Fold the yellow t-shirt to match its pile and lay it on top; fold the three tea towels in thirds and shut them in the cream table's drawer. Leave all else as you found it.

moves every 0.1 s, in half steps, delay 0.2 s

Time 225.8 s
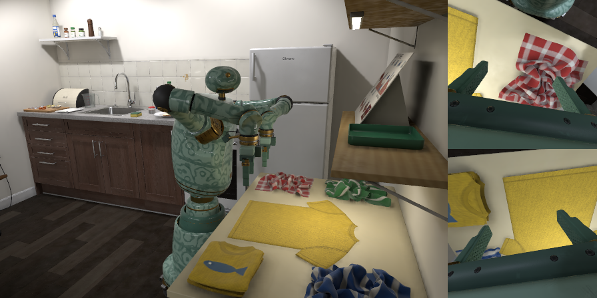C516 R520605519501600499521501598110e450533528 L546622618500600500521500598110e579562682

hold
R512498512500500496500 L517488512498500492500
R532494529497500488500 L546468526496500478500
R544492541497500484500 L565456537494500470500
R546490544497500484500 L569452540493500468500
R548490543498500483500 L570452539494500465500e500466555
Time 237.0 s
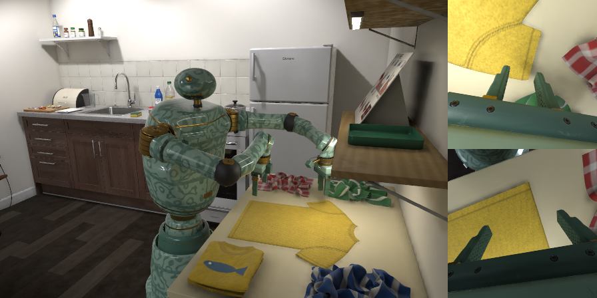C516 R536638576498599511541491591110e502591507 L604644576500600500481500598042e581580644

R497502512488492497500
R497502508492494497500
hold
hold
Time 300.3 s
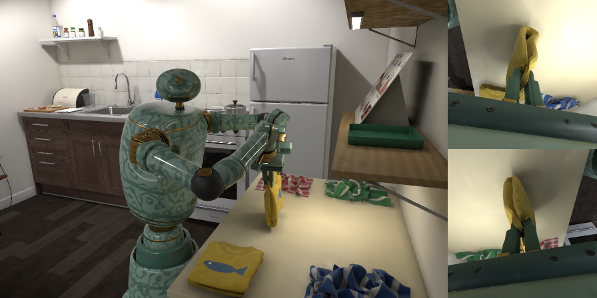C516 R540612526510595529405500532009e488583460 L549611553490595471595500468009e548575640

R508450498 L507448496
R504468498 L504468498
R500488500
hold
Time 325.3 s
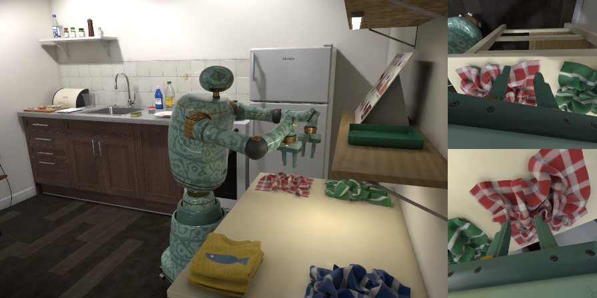C516 R579630618507599511418500558040e528589558 L609633662493599491583501444039e579589730

R532538451490482503500e501526511 L506532471506484495500
R530536456490484503500e502526513 L505530473506484495500
R526534463493486504500 L504528476505486497500
R524528468495486503500 L504524480505488497500
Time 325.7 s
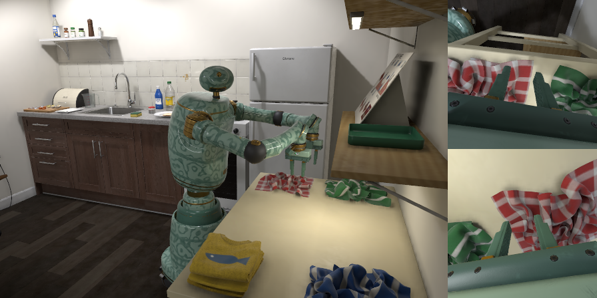C516 R586638607503600505411500545040e528594560 L610640656497600496589501455039e580591722

R523526473494488501500 L501520484505490496500
R517520480496492500500 L500516487503492496500
R508510489 L498508492
R503502496
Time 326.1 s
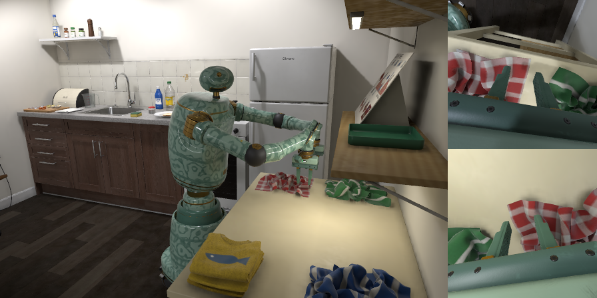C516 R591645600500600501407500537040e529597563 L611645652500600500593500463039e579592717

L498498501
hold
hold
hold
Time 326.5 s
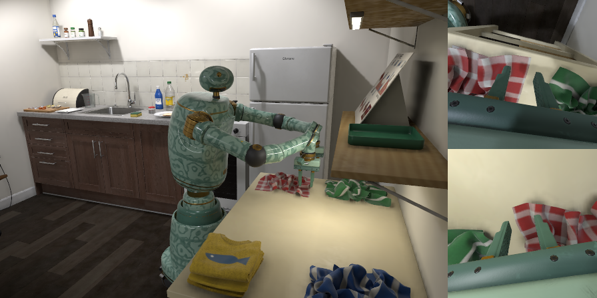C516 R592646599500600500407500536040e529597563 L611646651500600500593500464039e579592717

R500514500 L497512499
R500528500499498503500 L497528499501500502500
R500536500 L498536501
R499536498501500502500 L500534500501500502500
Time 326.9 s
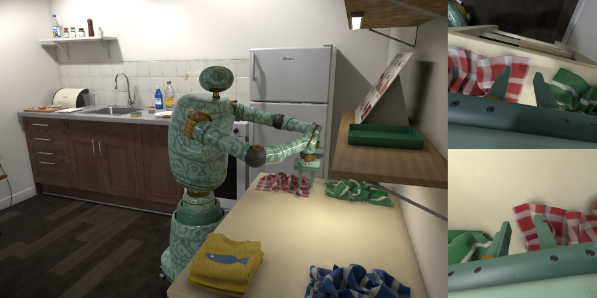C516 R592649599499600500407499536040e529599564 L611649651499600500593501464039e579594716

R499534498 L498532501
R500530500 L498530501
R500524500501500502500 L498526501501500502500
R500518500 L498520501
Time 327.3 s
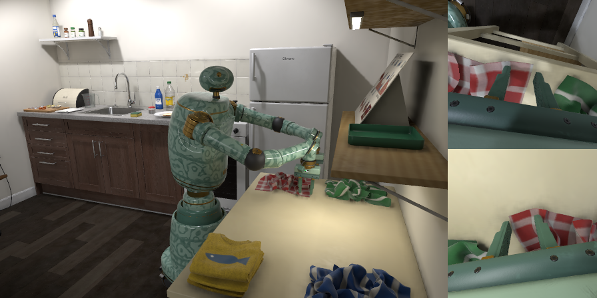C516 R592656599498600501407498536040e529603565 L611656651498600501593502465039e578598715

R499510498
R499508498500500500497 L498510501500500500497
L498510501501500502509
R498508501 L498508501501500502500
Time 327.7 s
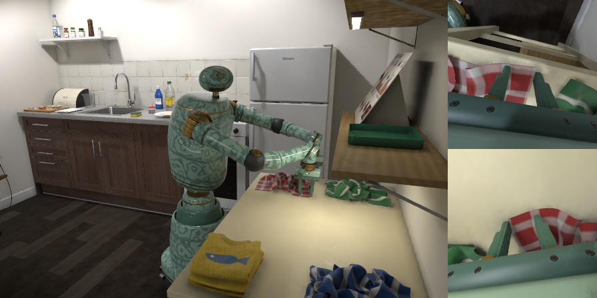C516 R592658599498600501407498535039e529603566 L611657651498600501593502465039e577599714

hold
hold
hold
R496506500501500502497 L496506500501500502494
R494504501501500502490 L494506501501500502490
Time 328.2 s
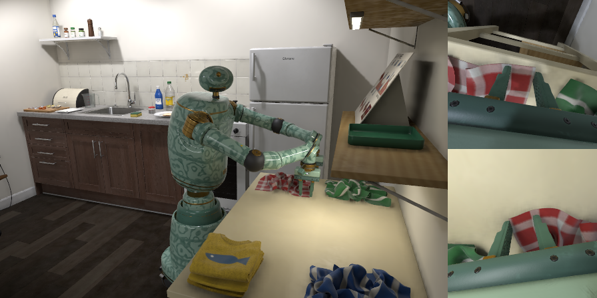C516 R592658599498600501407498536037e529603566 L611657651498600500593502465039e577599715

R492504502 L493504504
R490504503499500503495 L491504504501500502492
R490504503 L491504504
R490504503501500502494 L491504504501500502495
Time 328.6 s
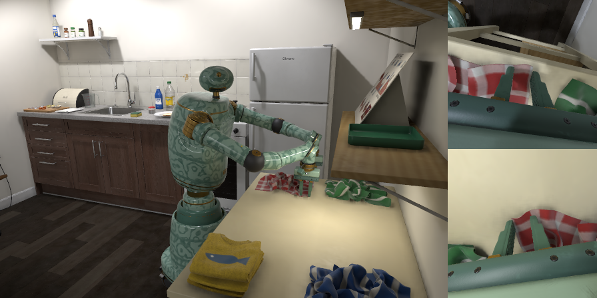C516 R591658599498600501407498536022e528604565 L610657651498600501594502465021e577599715

R490504503 L491504504
R490504503500500500494 L493504504500500500494
R490504503 L493504504
R493504504499500503497 L491504504501500502497
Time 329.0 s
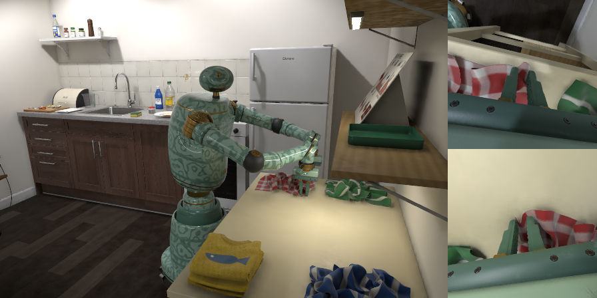C516 R590658600498600501407498536010e527604564 L608657652498600500594502465010e577599717

R492504502 L490504503
R492504502500500500503 L493506504
L495504503
hold
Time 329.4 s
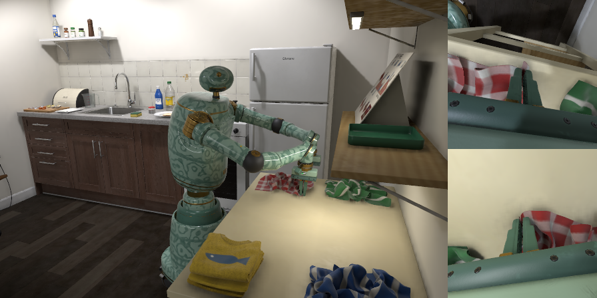C516 R589658600498600501407498536006e527604564 L607657652498600501593503465005e577599718

hold
R498504501501500502495 L498504501500500500495
hold
hold
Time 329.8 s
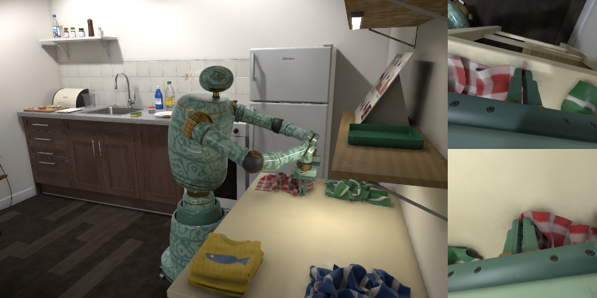C516 R589658600498600501407498536004e527604563 L607657652498600501593502465002e577599718

R497504499
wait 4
R490472498497500499500 L496472500501500497500
R485440496496500495500 L494440496500500496500
R484418494496500493500 L493418495496500493500
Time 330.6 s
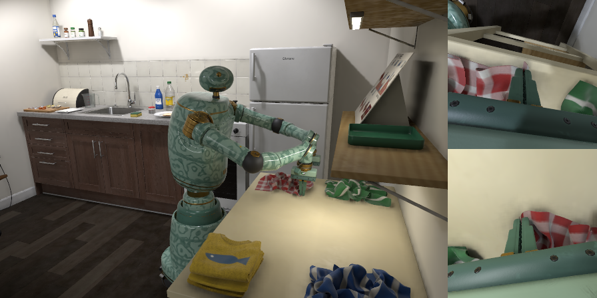C516 R588658600498600501407497536002e527603562 L607657652498600501593502465002e578598718

R483418493497500490500 L491418495495500489500
R486420489497500488500 L491420495496500487500
R487420486495500489500 L491422495497500488500
R488420486494498487500 L490420494497500488500
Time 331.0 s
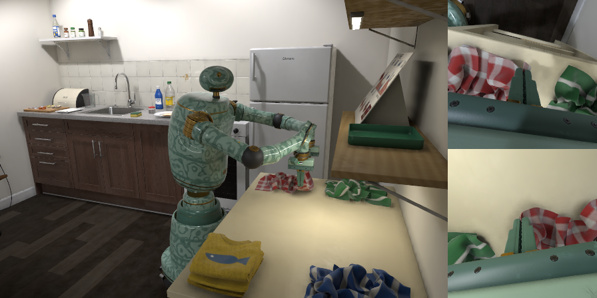C516 R585641599505600499407505536002e525594555 L606641651505600498593495464002e580589722

R491420487495498485500 L494418496496500487500
R494422487495500485500 L497420495494500483500
R497418488494500483500e493460486 L499418494491500482500
R499418489493500481500 L499418494493500481500
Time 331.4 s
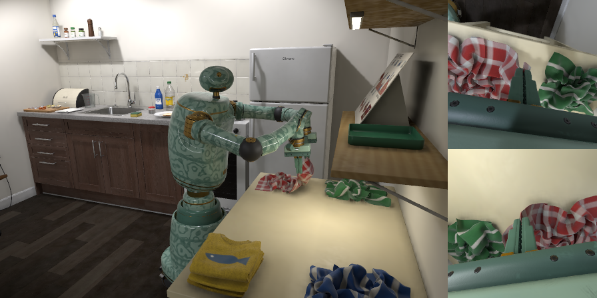C516 R583624596515599495408516535002e523584550 L604624651515599495592484465002e581579724

R499418489492500479500 L502418495493500481500
R501418488492500479500 L502418495493500481500
R500424491493500481500 L502422495493500481500
R500452496 L501452497
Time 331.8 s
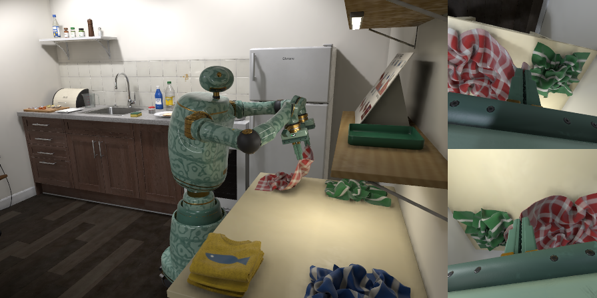C516 R583607593529595489411531534002e521574547 L604607649528595489589470466002e581570726

L500482500497500495500
hold
R500500500 L500500500
R498498501499500498500
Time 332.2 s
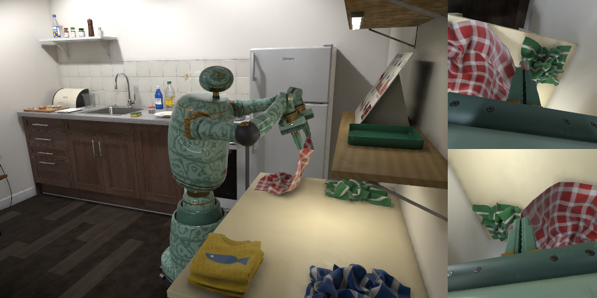C516 R583599593535593487413537533002e520571547 L604598649535593487587462467002e581566726

hold
hold
hold
hold
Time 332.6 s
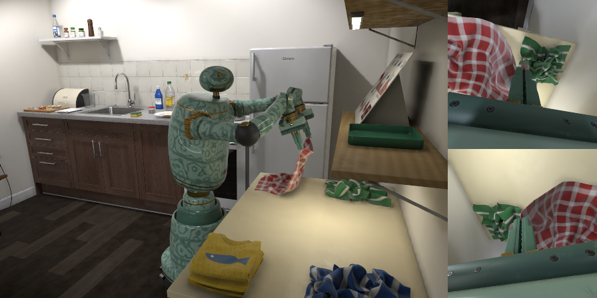C516 R583599593535593487413538533002e520571547 L604598649535593487587462467002e581566726

hold
hold
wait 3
R499464489496500493500 L505464502498500492500
R501430479495500485500 L512428505495500485500
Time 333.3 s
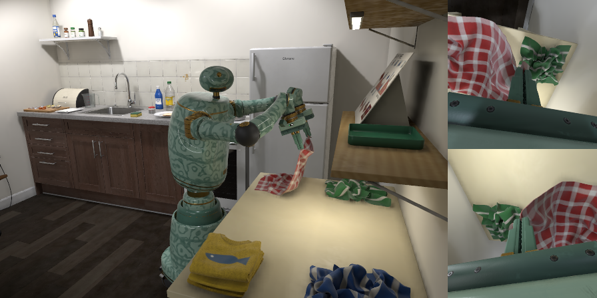C516 R583599593535593487413538533002e520571547 L605598649535593487587463467002e581566726

R502410477493500481500e486464494 L512408505493500481500e495462507
R503408479492500479500 L512406505492500479500e493464504
R506406479491500478500 L515404504491500478500e491460504
R506404481491500478500 L512402503491500478500e490460503
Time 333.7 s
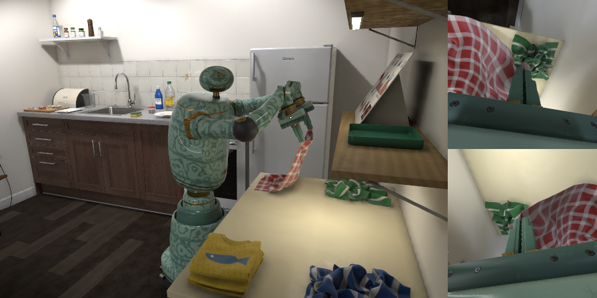C516 R584584589545588483418548531002e517564546 L607584650544588483582453468002e579559727

R506404486492502479500 L510404502492500479500e491464495
R505402488492502479500 L511402499494500478500
R506406490492500479500 L510406497494498478500
R506408490493500481500 L507408496493498481500
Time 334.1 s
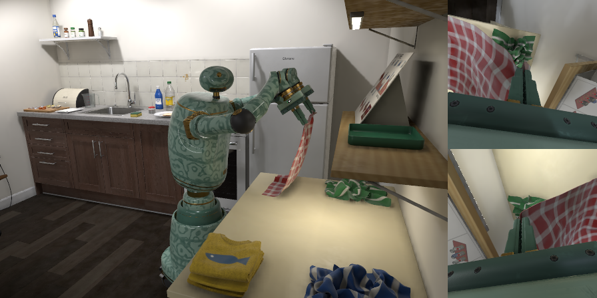C516 R585567585556580479425560529002e516557546 L609566650556580478575440471002e578553728

R505412493493500481500 L508414498493500481500
R506420495494500483500 L507420501494500483500
R506428495493500486500 L507428501495500485500
R504436494494500487500 L506436499496500487500
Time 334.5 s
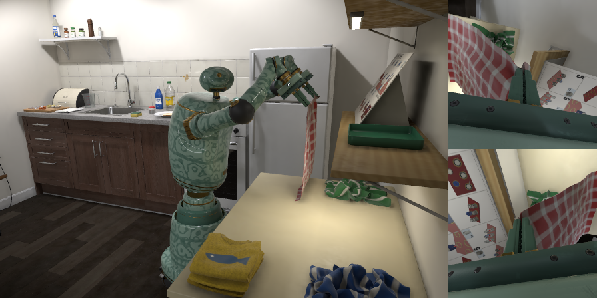C516 R586545583567570475435572525002e515547549 L611545649567570474565428475002e575543725

R503448496495500489500e505490511 L504448500497500488500
R501460497497502490500 L503460501497498490500
R501476497497502495500 L503478501
hold
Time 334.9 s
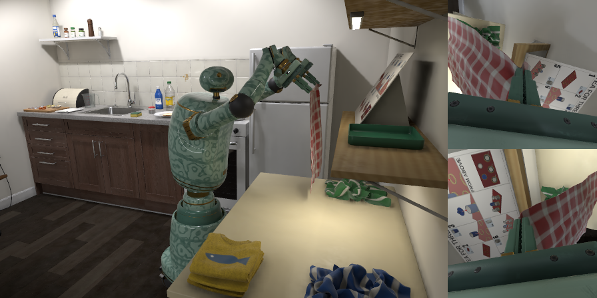C516 R587533583573563473441577522002e516544552 L612533649572563472559422477002e573539723

L501498502499500498500
hold
hold
L499502503
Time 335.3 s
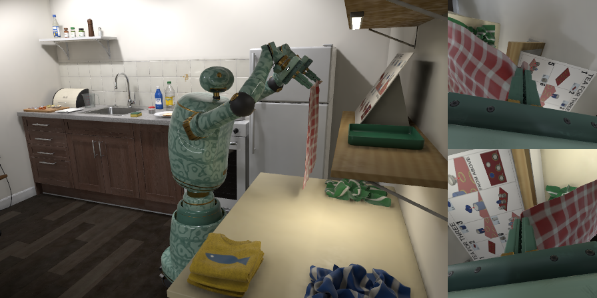C516 R587531583574562472442579522002e516543552 L613531648574561472557421478002e573539723

hold
hold
hold
hold
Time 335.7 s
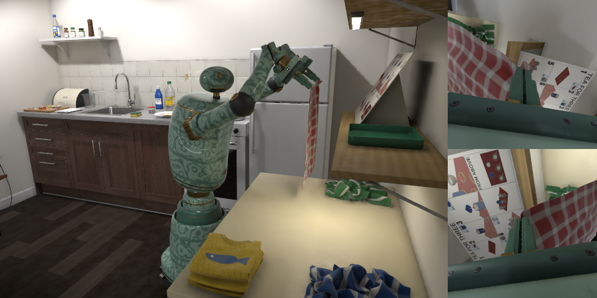C516 R587531583574562472442579522002e516543552 L612531648574561472557421478002e573539723

hold
hold
hold
hold
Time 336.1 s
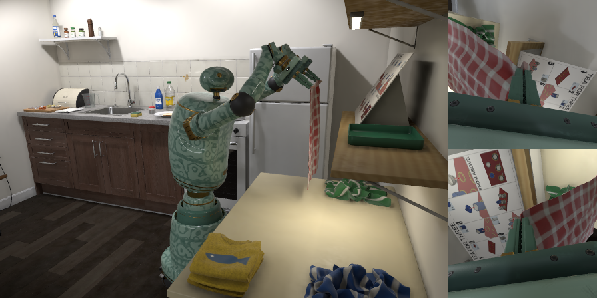C516 R587531583574562472442579522002e516543552 L612531648574561472557421478002e573539723

hold
hold
hold
hold
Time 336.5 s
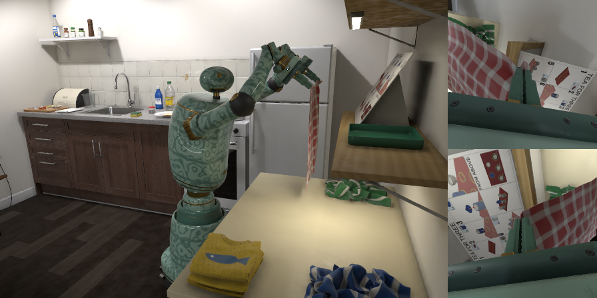C516 R587531583574562472442579522002e516543552 L612531648574561472557421478002e573539723

hold
hold
hold
hold
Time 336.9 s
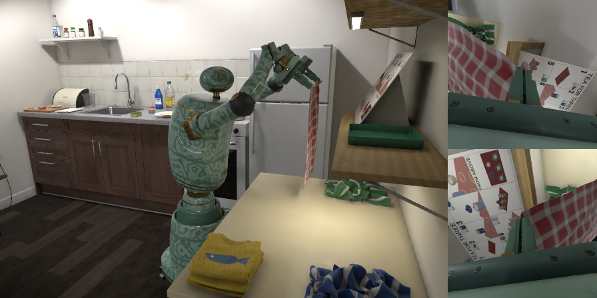C516 R587531583574562472442579522002e516543552 L612531648574561472557421478002e573539723

hold
hold
hold
hold
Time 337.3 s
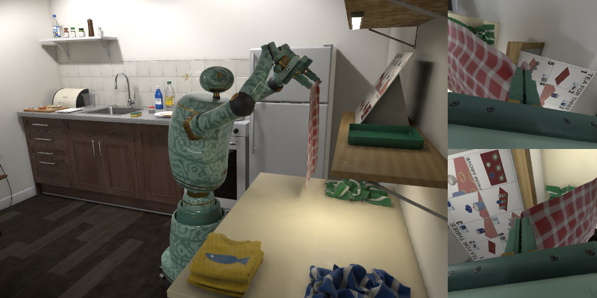C516 R587531583574562472442579522002e516543552 L612531648574561472557421478002e573539723

hold
hold
hold
hold
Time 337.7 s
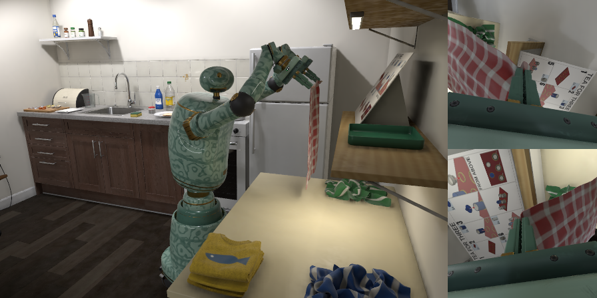C516 R587531583574562472442579522002e516543552 L612531648574561472557421478002e573539723

hold
hold
hold
B500497500
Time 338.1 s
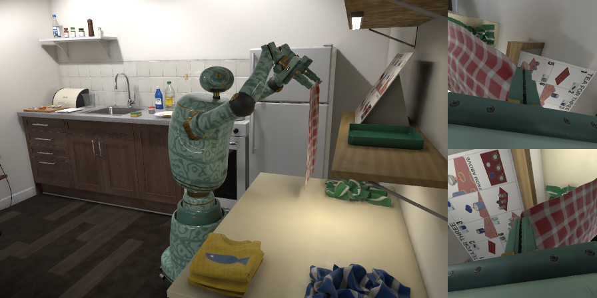C516 R587531583574562472442579522002e516543552 L612531648574561472557421478002e573539723

B499491499
B498483498
B497475497
B496467497
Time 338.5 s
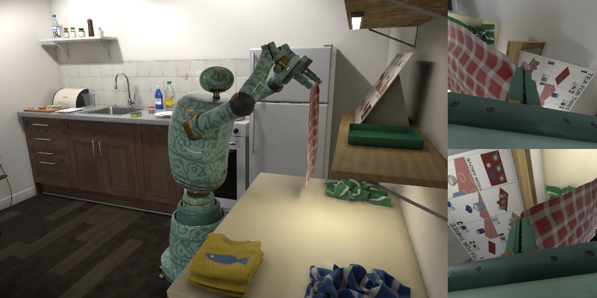C516 R587531581573562472442579522002e514543549 L612531647574561471557421478002e571539720

B495461497
B494454496
B494450495
B493446494
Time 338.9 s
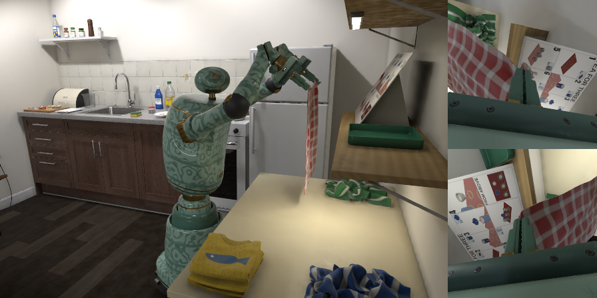C516 R579531566573562471442579522002e506543533 L605531631573561471557421477002e565539704

B493443494
B492440494
B493440494
B493441494
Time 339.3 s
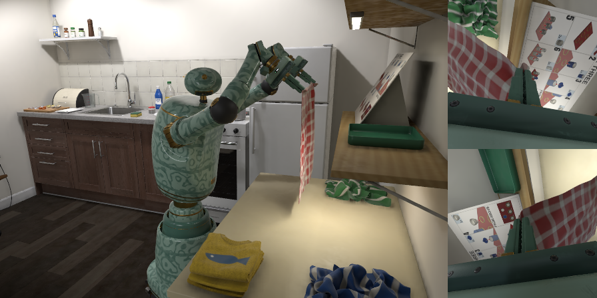C516 R568531542573562470443579523002e494543511 L595531608573561470557421477002e556539680

B493444495
B493447495
B494452495
B495455495
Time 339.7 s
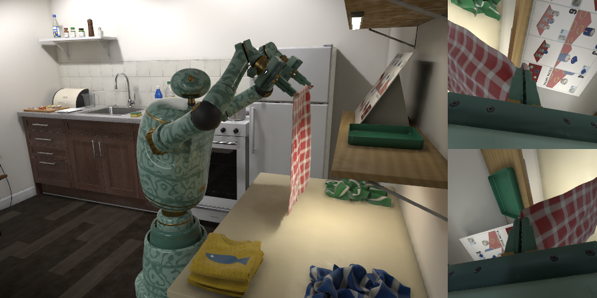C516 R555531518572562469443579524002e481543488 L583531582572561469556421475002e546539656

B495461496
B496469497
B497477498
B498485499
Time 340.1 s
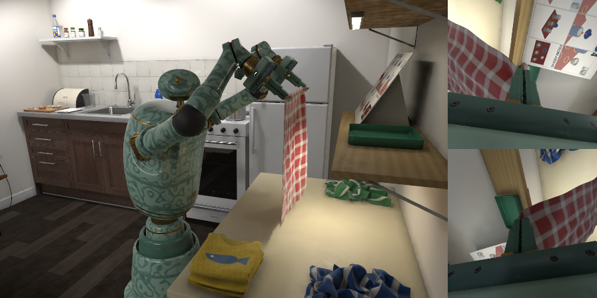C516 R545531499572562468443579525002e472543472 L574531564572561468556421475002e538539640

B499493499
hold
hold
hold
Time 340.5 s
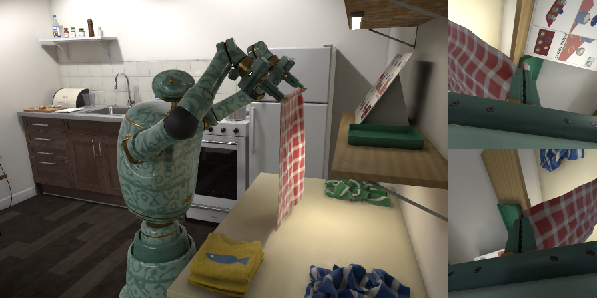C516 R542531494572562468444579525002e469543468 L572531558572561467556421474002e537539636

hold
R497498499500500500500 L497498499
hold
R504500503 L504500505
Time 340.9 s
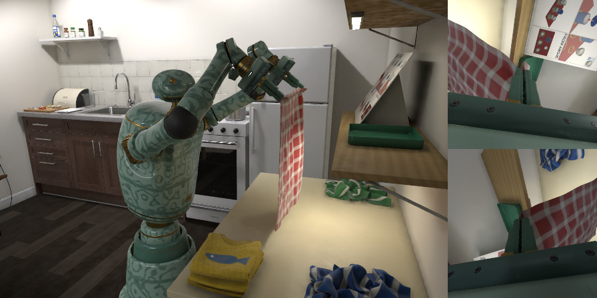C516 R543531495572562468444579525002e469543469 L572531559572561467556421475002e537539636

R534502510500498500500 L530502516500498500500
R566502521500496500500 L560502526500496500500
R585502523499496498500 L577504529500494500500
R587502518499496498500 L578504522499492498500
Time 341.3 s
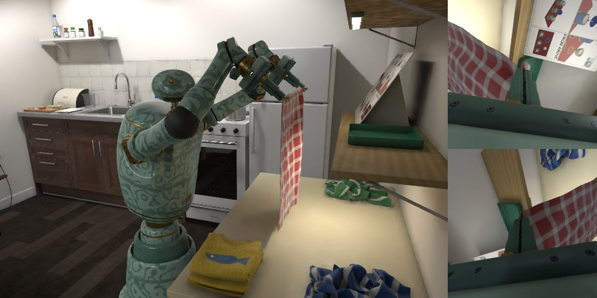C516 R547531496572562469443578525002e475544473 L575530560572562468556421475002e538541636

R580502505498494496500 L571502508501492497500
R574504493498494496500 L564504495501494497500
R567512483 L558512487
R560518482 L555518484
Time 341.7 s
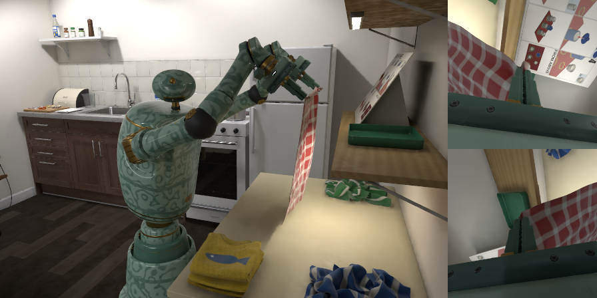C516 R565531499573562472442578522002e485548483 L591531563573562471558422478002e539544632

R548520483 L542520486
R534518488 L531518490
R518510491 L517510494
R505502497
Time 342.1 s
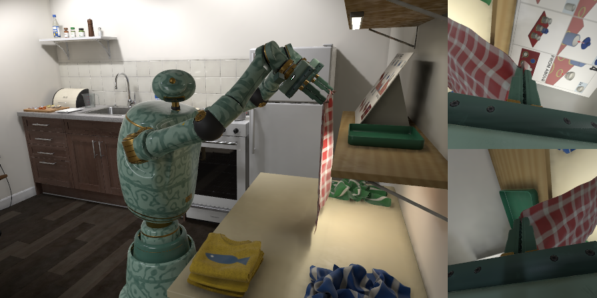C516 R577535495573562472442578522002e488550487 L602535560573562472558421478002e539547627

hold
hold
hold
hold
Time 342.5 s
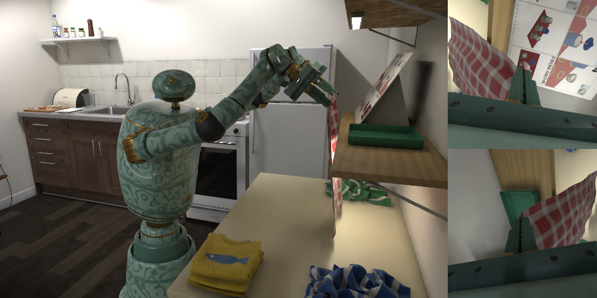C516 R579536494574562472442579522002e489550487 L603536559574561471558421478002e540547627

R477520507502500504500 L478520509502500504500
R454544516504500509500 L454542516504500509500
R443554519503500512500 L445554520505500511500
R443552519504500513500 L443554521504500513500
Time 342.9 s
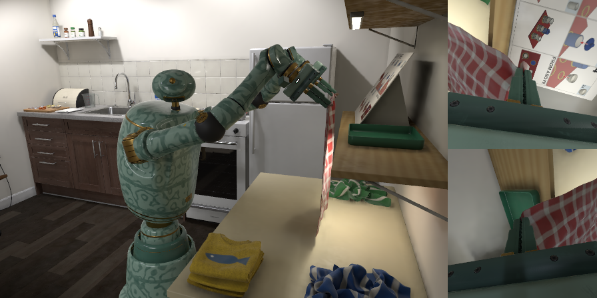C516 R577538495573562472442578522002e488551486 L602537560573562472558422478002e540548629

R443550521504500513500 L443552521504500513500
R442552522504500513500 L441550520504500513500
R439550521504500513500 L439550521504500513500
R439548521505500515500 L439550521505500515500
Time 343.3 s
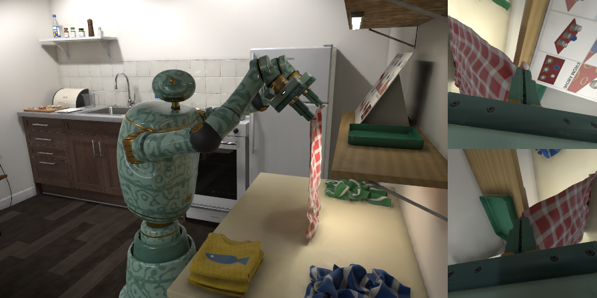C516 R564550500568569475435572524002e483558476 L589550565567569474565428475002e542553639

R439548521505500515500 L440546523505500515500
R439548521504502513500 L438548524505500515500
R439548521504502513500 L439548521504500513500
R439550521505500515500 L441550520505500515500
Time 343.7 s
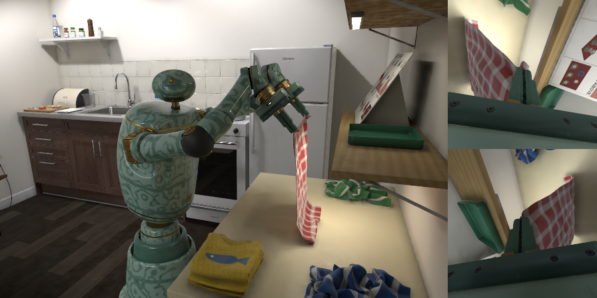C516 R552561504561576477429565527002e478558470 L577560569561576476571435473002e542553647

R441550520505500515500 L443550521505500515500
R443552519505500515500e483504484 L442552522505500515500
R441552520505500515500e484504486 L439552521505500515500
R441552520506500517500e483506484 L441552520507500514500
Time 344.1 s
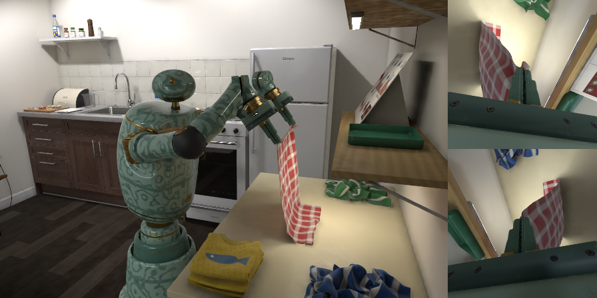C516 R542570508555581479424559529002e474557466 L567569573555581479576441471002e541553652

R441552520505500515500 L441552520507500514500
R442554522505500515500 L443554521505500515500
R443554521505500515500 L443554521506500517500
R445552520505500515500 L443552521506500517500
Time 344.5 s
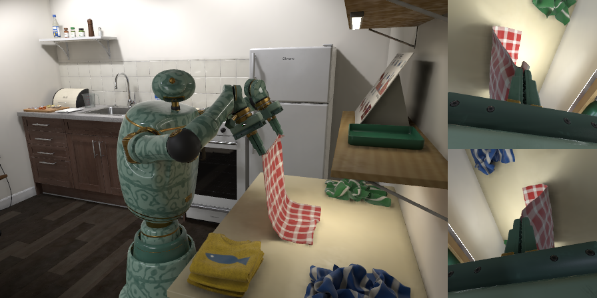C516 R529582513546587483418549531002e470559463 L553582578546587483581451469002e540555657

R444552518506500517500 L443552521505500515500
R443552519505500515500 L445552520505500515500
R444552518505502515500e497518495 L447552519505500515500
R447552519505500515500e500522496 L447552519505500515500
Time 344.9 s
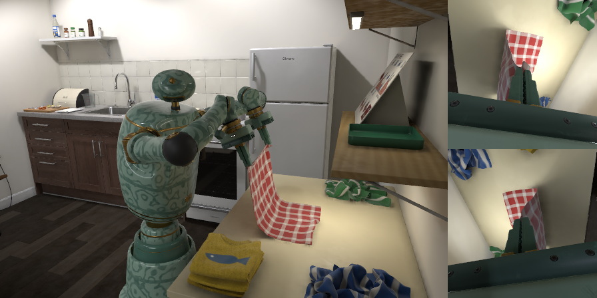C516 R517594517536592487414539533002e468561461 L542593583536592486586461467002e540557660

R447554519505500515500e501524497 L445556520507500514500
R447554519505500515500e501524497 L447554519507500514500
R447554519505500515500e501524497 L447552519505500515500
R446554517505500515500e502528499 L447554519505500515500
